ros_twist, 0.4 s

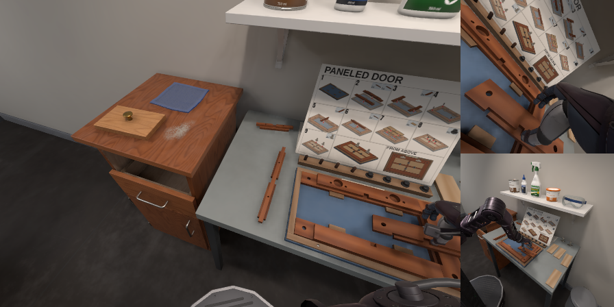R 206 -511 71, -11 -20 -97, 82 -57 2, 50, tips 13 8 104, 20 70 106, 5 71 105, -9 34 55, -18 33 50. Base. Camera 127 -17 515, 66 -11 -74, -17 -98 0

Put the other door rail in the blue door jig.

twist: {linear: {x: -0.001, y: -0.004, z: -0.042}, angular: {x: 0.00, y: 0.00, z: 0.00}}
gripper: {position: 0.050}
thumb: {thumb_x: 0.000, thumb_y: 0.000, thumb_z: 0.000}
index: {index_x: 0.000, index_y: 0.000, index_z: 0.000}
middle: {middle_x: 0.000, middle_y: 0.000, middle_z: 0.000}
ring: {ring_x: 0.000, ring_y: 0.000, ring_z: 0.000}
little: {little_x: 0.000, little_y: 0.000, little_z: 0.000}
cmd_vel: {linear: {x: 0.000, y: 0.000}, angular: {z: 0.000}}
